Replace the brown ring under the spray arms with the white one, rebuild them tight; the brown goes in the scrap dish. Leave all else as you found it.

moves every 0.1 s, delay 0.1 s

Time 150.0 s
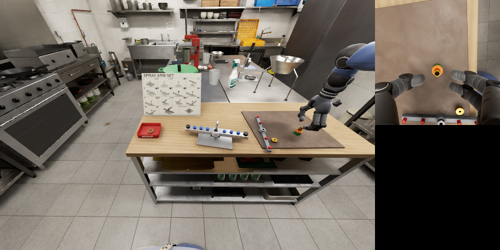C541 R668619386501600500479500402053t500462662i515537663m485537664e673506280

R499512500e504516505
R500522499m500495497e508525503
R500528499i500498499
R499528499
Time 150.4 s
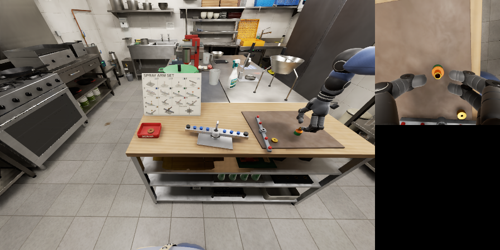C541 R668623387501600500479500402044t500466659i515533661m485533660e675511281

R498523499t500498502i500498500e505520503
R498515499501500501500t500501500i500499500e506520501
R499509498e505516500
R499503499e502510502
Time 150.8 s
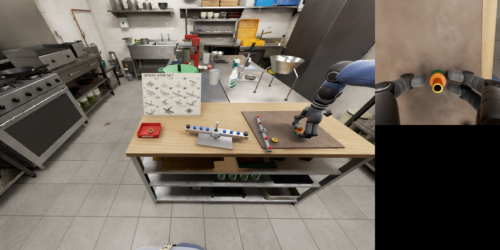C541 R668635386500600500479500402043t500466659i515531660m485531660e677519282

hold
hold
hold
Rt500505500i500495500m500495500
hold
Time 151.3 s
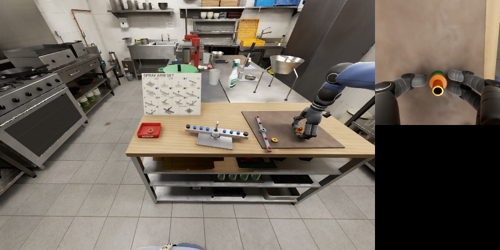C541 R668636387500600500479500402041t500467658i515531660m485531660e677521281

Ri500495500m500495500
Rt500503500i500495500m500495500
Ri500495500m500495500
Rt500503500i500495500m500495500
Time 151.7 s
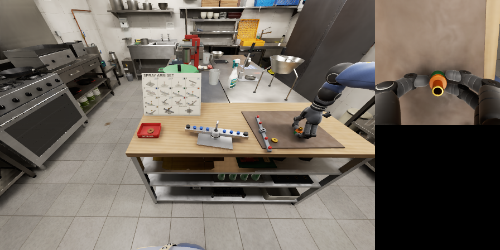C541 R668636387500600500479500402030t500472658i515525660m485525660e677521281

Rt500498500i500495500m500495500
Rt500500499i500499499m500499499
R499499499t500504498i500498498m500498498
Rt500508497i500497498m500497498
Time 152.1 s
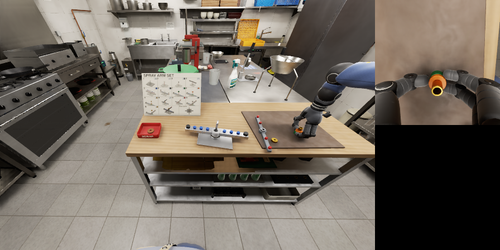C541 R668636387500600500479500402027t500472659i515521660m485521660e677521281

Ri500496498
Rt500507498i500494498m500494498
R499497499
R499489499
